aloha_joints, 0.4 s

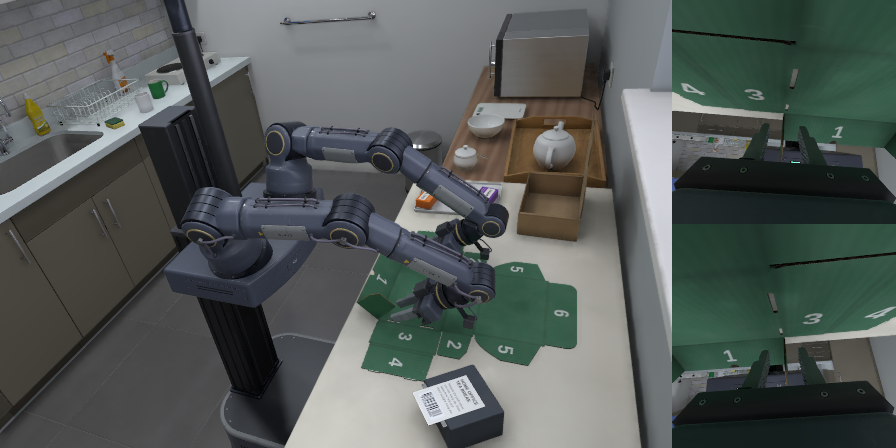R joints -4 89 -6 37 -4 111 12, 467 -115 48, -83 0 -55, 0 -100 0, 40. L joints -12 91 -32 39 18 112 2, 466 124 48, -83 0 -56, 1 -100 0, 40. Torso joints 579. Base. Camera 763 -940 899, -38 74 -55, 92 37 -14
[-0.211, 1.586, -0.566, 0.676, 0.306, 1.950, 0.038, 0.37, -0.078, 1.552, -0.103, 0.649, -0.078, 1.945, 0.215, 0.37, 0.579, 0.000, 0.000, 0.000]

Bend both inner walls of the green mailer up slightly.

[-0.239, 1.518, -0.577, 0.732, 0.298, 1.868, 0.024, 0.37, -0.096, 1.481, -0.107, 0.708, -0.090, 1.864, 0.213, 0.37, 0.580, 0.000, 0.000, 0.000]
